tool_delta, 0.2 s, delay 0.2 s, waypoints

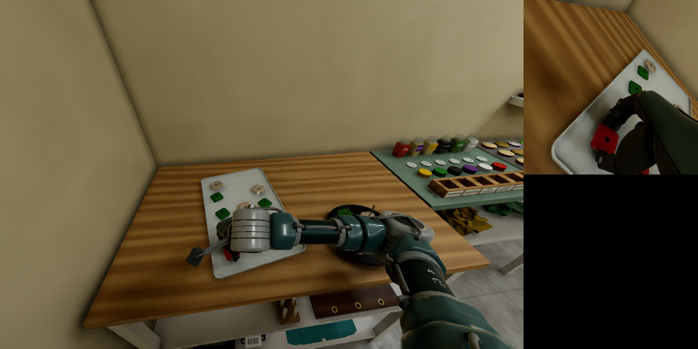R -86 494 302, 0 100 -1, -51 1 86, 35, tips 15 22 124, 23 72 125, 7 72 125, -10 40 65, -21 39 58. Base. Head -14 37. Camera 1373, 0 61 79, 100 0 0

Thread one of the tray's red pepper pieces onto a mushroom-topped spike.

R500500496500500500484t501507499i499496499m500496499r500500496l501500496 B501501500
